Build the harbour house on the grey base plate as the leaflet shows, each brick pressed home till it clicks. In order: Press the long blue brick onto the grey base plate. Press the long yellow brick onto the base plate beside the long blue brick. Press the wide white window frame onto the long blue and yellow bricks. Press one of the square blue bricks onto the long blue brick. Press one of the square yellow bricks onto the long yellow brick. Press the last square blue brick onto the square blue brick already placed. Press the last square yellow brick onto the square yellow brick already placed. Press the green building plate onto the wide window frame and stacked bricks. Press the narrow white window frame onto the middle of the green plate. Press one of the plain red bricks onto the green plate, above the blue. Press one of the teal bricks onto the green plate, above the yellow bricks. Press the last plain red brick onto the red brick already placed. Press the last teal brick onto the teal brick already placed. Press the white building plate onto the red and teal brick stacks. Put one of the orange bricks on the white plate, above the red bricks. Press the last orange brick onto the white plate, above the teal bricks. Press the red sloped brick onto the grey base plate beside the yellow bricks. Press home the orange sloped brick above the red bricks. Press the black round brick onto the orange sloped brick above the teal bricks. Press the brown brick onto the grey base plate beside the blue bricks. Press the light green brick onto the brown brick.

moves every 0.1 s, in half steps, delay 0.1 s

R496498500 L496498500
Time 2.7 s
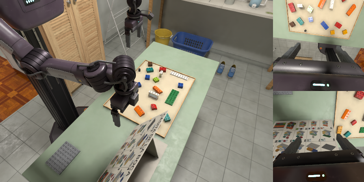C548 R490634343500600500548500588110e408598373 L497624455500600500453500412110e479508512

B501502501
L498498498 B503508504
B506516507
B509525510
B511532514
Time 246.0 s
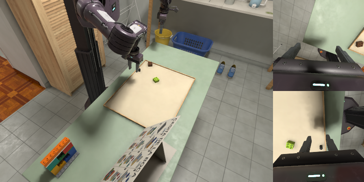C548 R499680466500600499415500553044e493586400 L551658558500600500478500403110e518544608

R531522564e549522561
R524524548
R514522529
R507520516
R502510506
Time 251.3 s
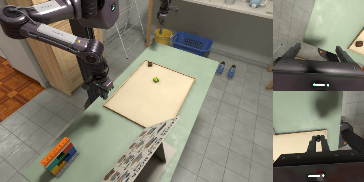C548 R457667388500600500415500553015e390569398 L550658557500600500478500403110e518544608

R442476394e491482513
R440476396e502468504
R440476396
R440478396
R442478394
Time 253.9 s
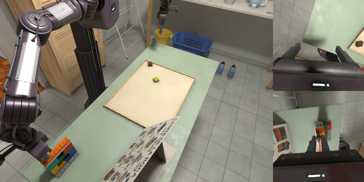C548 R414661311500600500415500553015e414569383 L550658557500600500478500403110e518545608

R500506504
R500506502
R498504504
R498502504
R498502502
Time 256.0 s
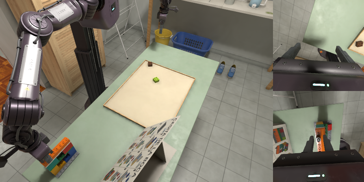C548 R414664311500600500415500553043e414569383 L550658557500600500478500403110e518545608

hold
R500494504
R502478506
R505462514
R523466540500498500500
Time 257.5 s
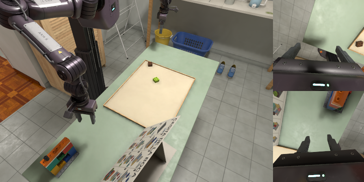C548 R446666356499600493401500512054e393561397 L550658557500600500478500403110e518545608

R565520600494456498500
R564518602494456498500
R564518602494456498500
R564518602494456498500
R562516602494456496500e561534459
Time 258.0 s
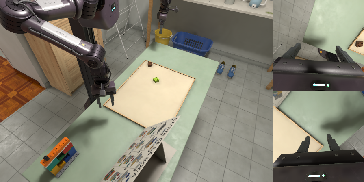C548 R465672384504599487405500469054e399563392 L550658557500600500478500403110e518545608

R562514604496458496500e571542459
R562514604496458496500e591546457
R562514606496456494500e604550462
R562512606496456494500
R560510606496456494500
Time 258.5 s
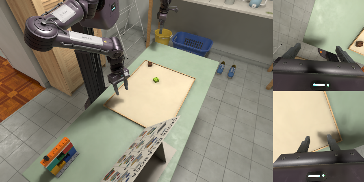C548 R483677413514598485426500433054e421574380 L550658557500600500478500403110e518545608

R560510608496456494500e640566500
R558510610496458494500e647564515
R560506608497456492500e639554534
R558506610497456492500e628550547
R556504612498458494500e621548559
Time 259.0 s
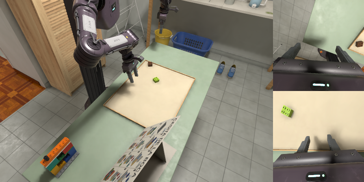C548 R500679442525596489460500408054e459591382 L551658557500600500478500403110e517545608

R554504614500460494500e617526570
R554504612500462494500e612506576
R554502610500468494500e606492585
R550504609502474496500e587496588
R545508597502482498500e562508582
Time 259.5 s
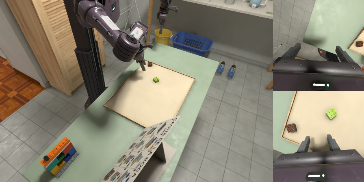C548 R518681476533594499498499400054e496597407 L551658558500600500478500403110e518544608

R538508583502490498500e545514573
R529512566502494498500
R524518550
R514520533
R507520518
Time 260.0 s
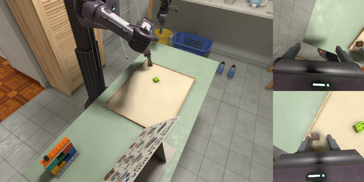C548 R527685495534594502506500400054e504601421 L551658558500600500478500403110e517545608

R502512506
hold
hold
hold
hold
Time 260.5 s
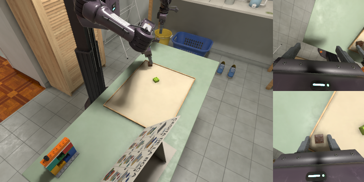C548 R528688497534594502506500400054e504602423 L550658558500600500478500403110e517545608

hold
R496498496
hold
hold
hold
R496510498
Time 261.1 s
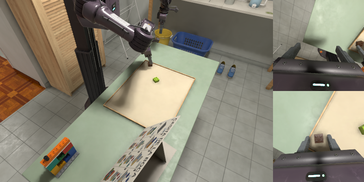C548 R528688497534594502506500400054e504602423 L550658558500600500478500403110e517545608

R492522499500498500500
R492528499
R496526498
R498520498
R496512498
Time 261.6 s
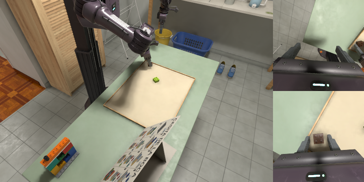C548 R527694497534594502507500400054e503605423 L551658558500600500478500403110e517545608

hold
R498500500
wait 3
R498498498500500500460
R498498498500500500460
R498500498500500500460
hold
hold
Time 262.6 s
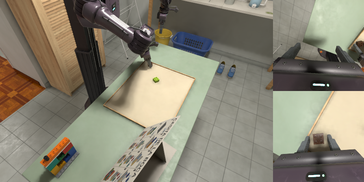C548 R527695497534594502507500400048e503605423 L551658558500600500478500403110e517545608

R498498500500500498460
hold
R498498498500500500500
R498498498
hold
hold
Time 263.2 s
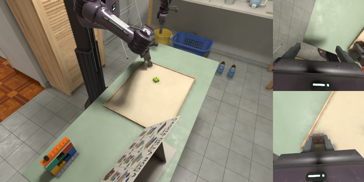C548 R527695497534594502507500400031e503605423 L551658558500600500478500403110e517545608

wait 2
R493480492
R485462481
R467460456500502500500
R447468432
R434478413500504500500
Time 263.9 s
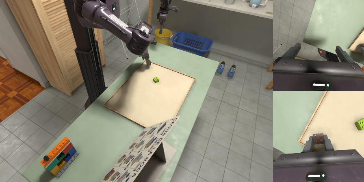C548 R522688490534594502506500400031e501603418 L551658558500600500478500403110e517545608

R427486401500508500500e437474410
R425492399500510500500e421470407
R425496401500512500500e403466407
R427498403500512500500
R429498403500512500500
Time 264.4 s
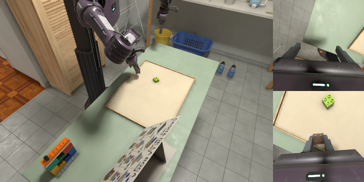C548 R502685463534594499498500400031e481595393 L550658558500600500478500403110e517545608

R431498409500512500500
R434498415500512500500
R438498418500512498500
R442498420500512498500
R440498418500512498500e358442528 Le504500496
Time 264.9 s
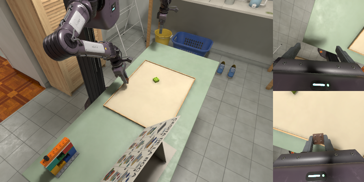C548 R484685439533594495485500401031e433581378 L550658557500600500478500403110e518545608

R433498411500512498500e390424538
R427498399498512500500e415418544
R426496397498514500500
R425498399498514500500
R425498401500514500500
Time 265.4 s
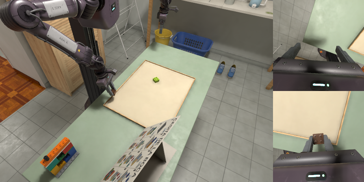C548 R462685410533594490472500404031e400557392 L550658557500600500478500403110e518545608

R427498401500514500500e465456541
R425498401500514500500e471468536
R423498401500514500500e480476528
R423498401498514500500e489484517
R425498401498514500500e493492511
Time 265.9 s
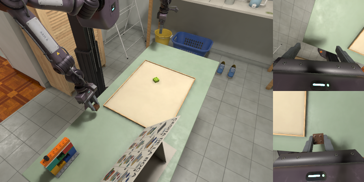C548 R442684382532594486459500409031e393548401 L550658557500600500478500403110e518544608

R425498401500514500500e496500504
R427500401500514500500e496508500
R429502403500512502500e499516492
R433504405498508502500e503524486
R439510412498506500500
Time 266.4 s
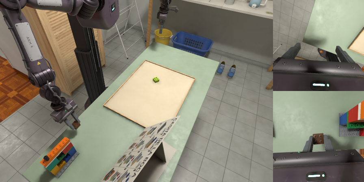C548 R421685354529594483449500414031e393551400 L550658557500600500478500403110e518544608

R452514423500504498500
R465518436500502500500
R478524449
R492524469
R501518484
